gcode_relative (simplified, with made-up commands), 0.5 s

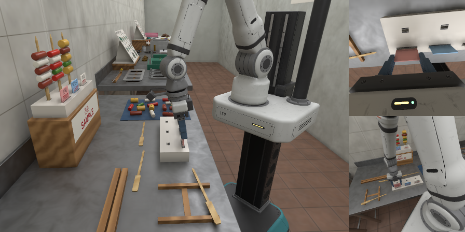R 397 -46 88, -12 11 -99, -63 -78 -1, 59. Base. Camera 908 454 451, -63 -67 -39, -73 68 1

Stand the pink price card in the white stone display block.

G91 G1 X-1.5 Y0.4 Z-11.3 A0.0 B0.0 C0.0 S53.0
